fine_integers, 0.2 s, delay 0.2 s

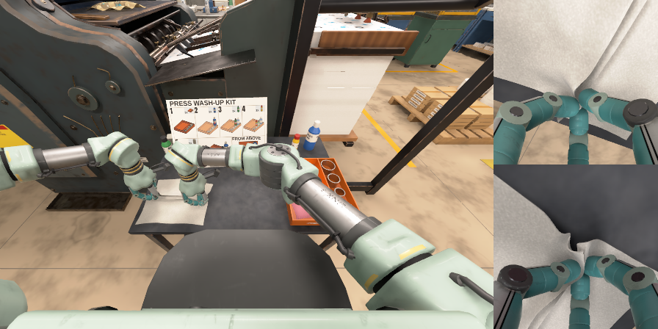R 435 190 16, -4 0 -100, -100 3 4, 4, tips 0 -4 143, 9 10 148, -8 10 147. L 445 368 37, -4 0 -100, -53 -85 2, 3, tips 0 12 147, 3 -3 142, -12 -3 147. Base. Head 0 48. Camera 105 3 600, 66 0 -75, 0 -100 0
43511,19010,1593,21617,-22343,-457,421,0,-389,14299,904,1026,14759,-808,986,14720,44520,36789,3728,30091,-8639,-641,330,0,1182,14725,334,-349,14170,-1185,-331,14734,0,0,0,6,8392

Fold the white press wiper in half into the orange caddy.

43498,19149,3703,21615,-22337,-459,292,0,858,13426,813,490,14712,-918,489,14679,44505,36553,3885,30091,-8637,-637,73,0,1007,14653,-395,208,13544,-816,-482,14671,-6,-14,-4,10,8381
